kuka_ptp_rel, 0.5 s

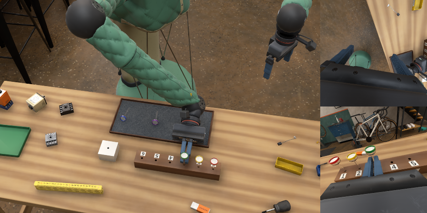R joints -51 136 16 114 30 -87 -39, 785 -569 64, 56 -80 -22, -82 -57 0, 5. L joints 101 11 -86 79 99 -97 69, 822 -144 234, 0 0 -100, 0 -100 0, 110. Torso joints 523. Camera 1232 -1063 1165, -47 42 -77, 69 72 -3

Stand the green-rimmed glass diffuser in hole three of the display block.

R: PTP_REL {A1 -0.96, A2 0.14, A3 0.14, A4 -0.38, A5 -0.23, A6 0.00, A7 0.57}
R: GRIP(26.3)
